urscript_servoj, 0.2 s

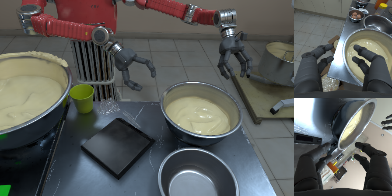R joints 94 -9 -91 65 63 -36 -5, 627 308 204, 47 69 -55, -23 69 68, 61, tips 19 -38 146, 18 38 146, -18 38 147, -18 -38 147. L joints 42 73 -14 82 -114 61 -80, 616 671 234, 74 16 -65, 23 -97 2, 52, tips 18 34 147, 18 -34 147, -18 -34 147, -18 34 147. Torso joints 368. Camera 1306 254 713, -75 7 -66, 5 100 5
servoj([1.6353, -0.1493, -1.5825, 1.1278, 1.0993, -0.6242, -0.0823]) # right
rq_move(132) # right
set_thumb([0.019, -0.038, 0.146]) # right
set_index([0.018, 0.038, 0.146]) # right
set_middle([-0.018, 0.038, 0.147]) # right
set_ring([-0.018, -0.038, 0.147]) # right
servoj([0.7243, 1.2813, -0.2383, 1.4247, -1.9975, 1.0679, -1.4042]) # left
rq_move(151) # left
set_thumb([0.018, 0.034, 0.147]) # left
set_index([0.018, -0.034, 0.147]) # left
set_middle([-0.018, -0.034, 0.147]) # left
set_ring([-0.018, 0.034, 0.147]) # left
set_torso([0.368])

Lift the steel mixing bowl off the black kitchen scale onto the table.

servoj([1.6353, -0.1495, -1.5822, 1.1272, 1.1003, -0.6241, -0.0830]) # right
rq_move(131) # right
servoj([0.7202, 1.2819, -0.2377, 1.4252, -1.9971, 1.0645, -1.4037]) # left
rq_move(149) # left
set_index([0.018, -0.034, 0.146]) # left
set_middle([-0.018, -0.034, 0.146]) # left
set_ring([-0.018, 0.034, 0.146]) # left
